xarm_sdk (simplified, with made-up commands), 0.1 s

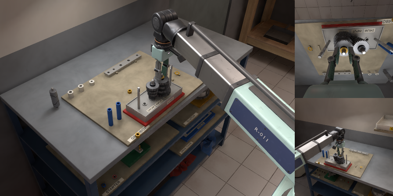R 701 -175 145, 0 1 -100, -2 100 1, 26. Base. Camera 125 540 826, 50 -55 -66, -73 -68 1
arm.set_servo_cartesian([700.9, -174.7, 144.5, 179.6, 0.2, -178.9])
arm.set_gripper_position(232)
base.move(0.0, 0.0, 0.0)

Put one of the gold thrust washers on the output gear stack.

arm.set_gripper_position(299)
base.move(-0.2, 0.0, 0.0)
